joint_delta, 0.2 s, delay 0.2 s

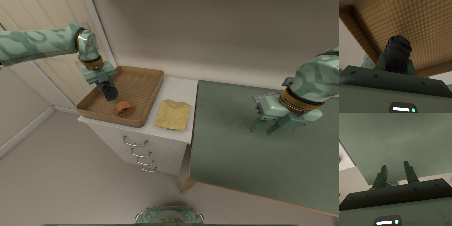R joints 106 74 -85 133 -123 117 32, 387 -302 934, -1 0 -100, -21 -98 0, 42. L joints 119 38 -114 75 -102 96 -135, 612 283 913, -1 -1 -100, 67 -74 1, 35. Torso joints 224. Base. Head 0 50. Camera 194 0 1253, 64 0 -77, 0 -100 0

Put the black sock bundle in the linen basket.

L464484498392506493512499 B500500500
